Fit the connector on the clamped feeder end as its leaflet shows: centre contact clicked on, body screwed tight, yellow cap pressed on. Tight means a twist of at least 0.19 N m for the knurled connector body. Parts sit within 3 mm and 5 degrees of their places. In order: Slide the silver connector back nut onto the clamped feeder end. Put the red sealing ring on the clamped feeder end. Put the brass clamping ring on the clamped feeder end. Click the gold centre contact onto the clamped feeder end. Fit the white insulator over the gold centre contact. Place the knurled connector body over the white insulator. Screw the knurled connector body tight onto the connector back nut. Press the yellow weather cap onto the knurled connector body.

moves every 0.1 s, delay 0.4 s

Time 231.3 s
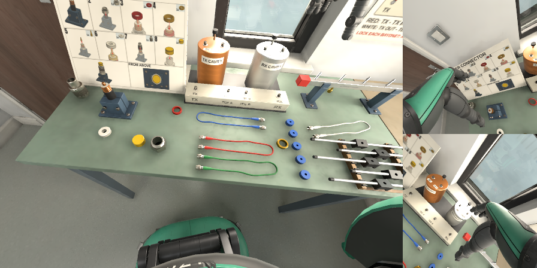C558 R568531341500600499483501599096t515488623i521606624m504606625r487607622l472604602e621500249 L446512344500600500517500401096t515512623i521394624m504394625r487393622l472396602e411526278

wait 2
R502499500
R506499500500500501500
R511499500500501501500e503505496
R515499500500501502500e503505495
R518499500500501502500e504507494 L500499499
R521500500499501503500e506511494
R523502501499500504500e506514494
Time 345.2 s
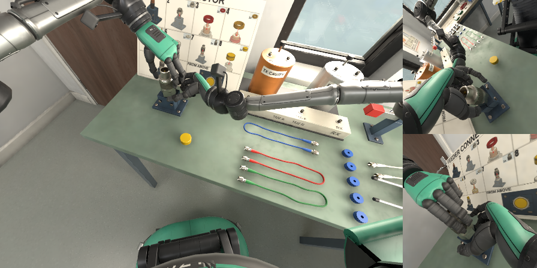C558 R480584346406534507507500600052t515501624i515592626m506543574r490540566l479539560e596535294 L477576348501600503410500544058t516490625i524417626m506418625r490459562l478461556e425531284

hold
hold
hold
hold
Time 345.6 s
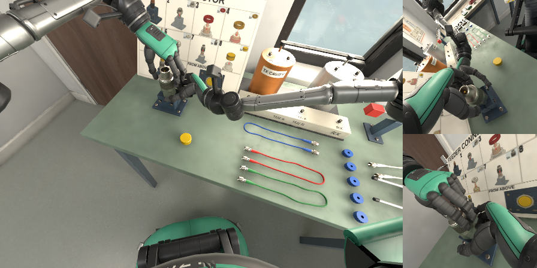C558 R479585346406534507507500600052t515501624i515592626m506543574r490540566l479539560e594536295 L477576348501600500407501536057t515489625i523417626m506418625r490460566l479461560e424531284

R499499499 L499499499
hold
L499499500
hold
hold
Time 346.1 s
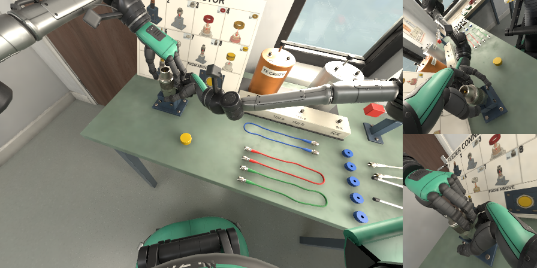C558 R479585346406534507507500600052t515501624i515592626m506543574r490540566l479539560e594536295 L477576348500600500407501536057t515489625i523417626m506418625r490460566l479461560e424531284

hold
Rt500507501i500496500 L499500499t500496500i500504500m500505500
L499501499
Rt500506500i500496500 L499501499500501500500t500496500i500504500m500505500
Ri500496500 Lt499496500i500505500m500505500
Rt500502500i500496500 L500499500500501500500t499496500i500505500m500505500
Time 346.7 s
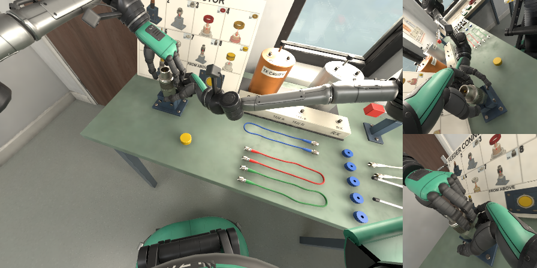C558 R478585346406534507507500600052t515501624i515592626m506543574r490540566l479539560e594536295 L476576348500600500407501536057t515489625i523417626m506418625r490460566l479461560e424531284

Rt500504500i500496500 Lt500496500i500506500m500499500
Ri500496500 L499499500500501500500t500496500i500506500m500499500
Rt500503500i500496500 Lt500495500i500501500
Rt500503500i500495500 Lt500499500i500503500m500501500
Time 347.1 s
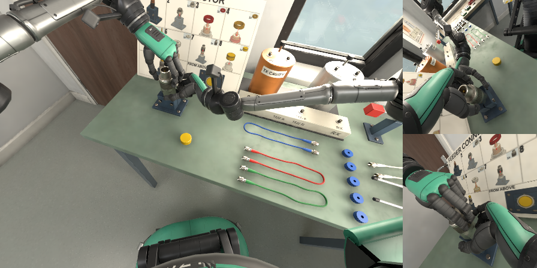C558 R478585346406534507507500600043t515508624i515587626m506543574r490540566l479539560e594536295 L476576348500600500407501537047t515484625i523422626m506423625r490460566l479461560e424532284

Rt500503500i500495500 L500500499500501500500t501488497i499509498m500506498r500500499l500500499
Rt500503500i500495500 Lt502476493i499516496m500512496r500500497l500500497
Rt500504500i500495500 Lt503468489i498519495m500516495
Rt500504500i500494500 L500499500500501500500m500514496r500500497l501500497
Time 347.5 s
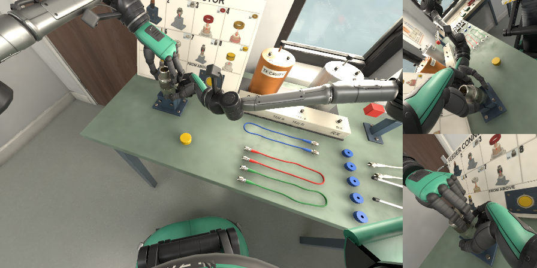C558 R478585346406534507507500600036t515511624i515582626m506543574r490540566l479539560e594536295 L476576348501600500408501538041t515480625i524426626m506423625r490460566l479461560e425532284

Rt500504500i500499500 L500499500500502500500t503468490i498519495m499515496r500500497l501499498
Rt500504500 L500499500500505500500l501499498
Rt500504500 L500499500500509500500r500500497l500500498
Rt500504500 L500499500500512500500
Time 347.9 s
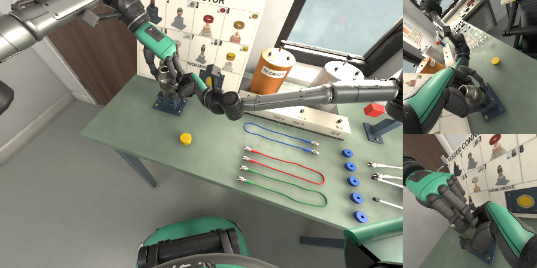C558 R478585346406534507507500600030t515515624i515576626m506543574r490540566l479539560e594536295 L476576347501600500408501539037t515478624i524427626m506426624r490460563l479461557e425532284

Rt500505500 L500499499500512500500r500499497l500500498
Rt500506499i501492499l500500499 L500499499500508500500
Rt501518495i502479495m500500497r500500498l500500498
Rt502530490i504469490r500500497l501500497 Lt503468489r499499499l500499498
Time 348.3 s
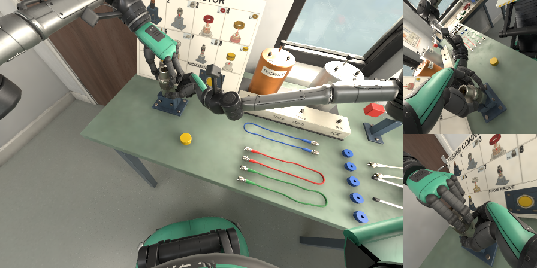C558 R478585346406534507507500600025t515520625i515576626m506543574r490540566l479539560e594536295 L476576348501600499411501545037t515478624i524427626m506426625r490460560l479460555e428531285

Rt502533489i504468489m500500497
Ri505468489m500500497r500500497l501501497 L500499500500501500500
Rm500500497r500500497 L500500500500507500500r500499499l500499499
Rt503533489m500500497l500500498 L500499500500512500500
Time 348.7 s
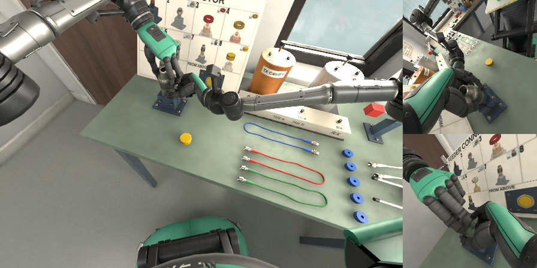C558 R478585346406534507508500600023t516521625i515574625m506543573r490540565l478539559e594536295 L476576347501600499417501555037t515478624i524427626m506426625r491459558l479460553e433531286

Rm500500497r500500497l500500498 L500499499500510500500
L500500499t499468490i498520495r500499499
Rm500500497r500501497l500501498
Lt497468489m501513496
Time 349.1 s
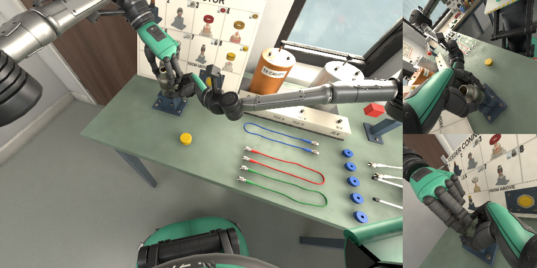C558 R478585346406534507508500600022t516522624i516574625m506544569r490540561l479540555e594536295 L476576348501600499418501558037t517478624i524427626m505426625r490458557l478459551e435531287

hold
Rm500501498r499501499l500501499 L500500499500502501500
L499500499500506501500t496468489
L499500500500510500500
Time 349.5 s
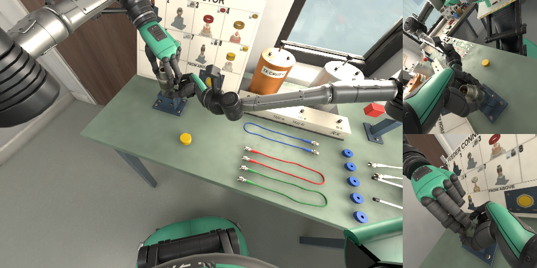C558 R478585346406534508508500600022t516522625i517573625m506544566r491540558l479540553e594536295 L476576348501600499423501564037t519478624i524427626m505427625r490457556l478458550e440530287

Rr500501499l500501499 L500500499501511500500e548494499
L500500497t494468489
hold
L499500498500502500500
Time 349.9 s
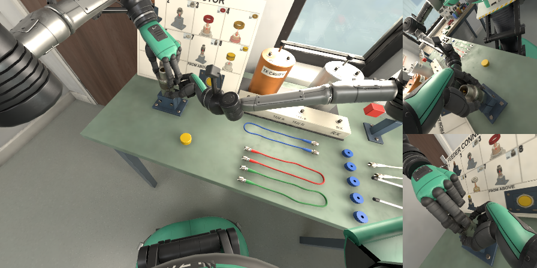C558 R478585346406534508508500600023t516521625i517573625m507544563r490542557l478541552e594536295 L476576348500600499425501566037t519478624i524427626m506427625r490457555l478458550e443529287

hold
Lt492468489
hold
Rt500521495i501481496 Lt495480495i498512497m501508498
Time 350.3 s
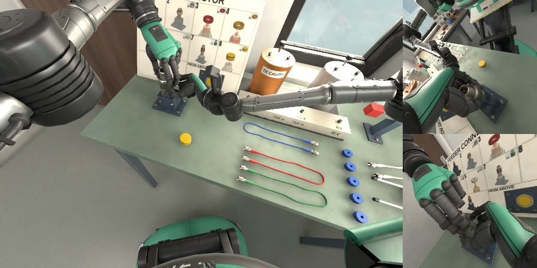C558 R478585346406534508509500600023t517521625i517573625m507545563r490542556l478542551e594536295 L476576348501600500431501572037t519478624i524427626m505427625r490457555l478458550e457528287

Rt500504500i500497500 L500500500500500500500t500497500i500502500m500502500e484502502
Rt500499500i500501500 L500500500500499500500t501501500i500499500m500499500e476503502
Rt500499500i501501500 L499500499500499500500t500501500i500499500m500498500e477502502
R501498500501498500500t500499500i501501500 L499500499500495500500t499501500i500498500m500498500e472502501
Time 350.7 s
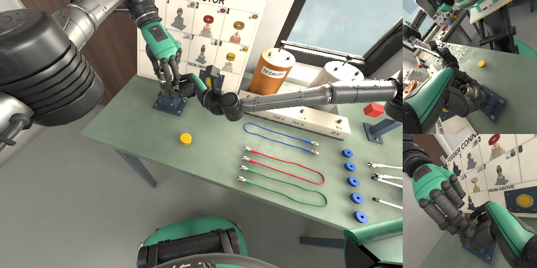C558 R478585346406534508509500600023t517521625i517573625m507545563r490542556l478542551e594536295 L476576348501600500431501573037t518478624i525427626m505427625r490457555l478458550e457528287

R505498501501497500500t501498500i501502500 L500500500500486500500t499502500i500498500m500498500e456505499
R509497502500495500500t500491499i500508500m500499503r500499502l500499502 L500499500500479500500t498508500i499493500m501493500r500502502l500501502
R511496502500495500500t499485498i499514500m500500506r500499504 L499499499500476500500t497510500i499492500m501490500r500501503l500501503
R511495502500495500500t499488499i499511500m500500506l501498505 L500498499500475499500t497507500m501494500r500502507l501502506
